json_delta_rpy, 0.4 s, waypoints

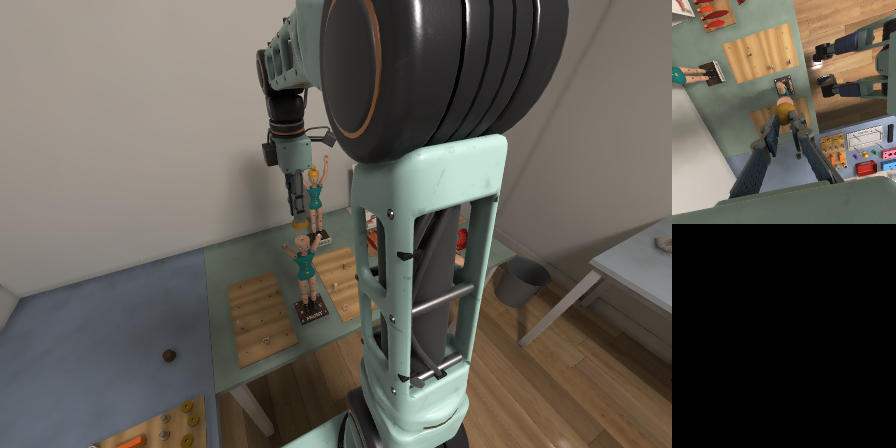R 462 -12 412, -2 1 -100, -100 0 2, 20. Base. Camera -3 100 766, 70 -32 -64, -41 -91 0

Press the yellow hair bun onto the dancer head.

{"arm": {"position": {"x": 0.0, "y": 0.1, "z": -43.3}, "rotation": {"roll": 0.0, "pitch": -0.1, "yaw": 0.0}, "grip": 0.00}}
